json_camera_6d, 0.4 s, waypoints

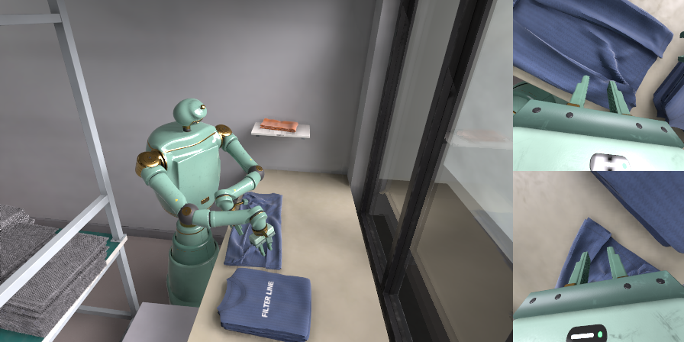R 45 365 1400, 22 83 52, -75 48 -45, 32. L -82 293 1509, 35 80 49, 16 47 -87, 34. Base. Camera 1877, 1 -88 -47
{"right": {"position": [0.045, 0.365, 1.400], "rotation": [0.620, 0.292, -0.728, -0.755, 0.477, -0.451], "gripper": 0.032}, "left": {"position": [-0.082, 0.293, 1.509], "rotation": [0.924, -0.381, -0.033, 0.162, 0.467, -0.869], "gripper": 0.034}, "base": [0.000, 0.000, 0.000]}

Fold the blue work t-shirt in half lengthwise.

{"right": {"position": [0.059, 0.374, 1.397], "rotation": [0.747, 0.151, -0.647, -0.613, 0.534, -0.583], "gripper": 0.032}, "left": {"position": [-0.089, 0.315, 1.478], "rotation": [0.896, -0.326, -0.301, -0.127, 0.462, -0.878], "gripper": 0.034}, "base": [0.000, 0.000, 0.000]}
